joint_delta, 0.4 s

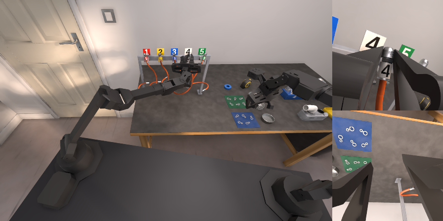R joints 29 -12 109 -1 67 -5, 370 -302 1036, 26 12 -96, -55 83 -4, 40. L joints 52 46 49 -109 47 -63, 599 3 1131, 98 -14 16, -17 -97 17, 14. Camera -130 13 1504, 65 11 -75, 16 -99 0

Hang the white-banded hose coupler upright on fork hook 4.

R500500500500500500499 L481533447512479481495
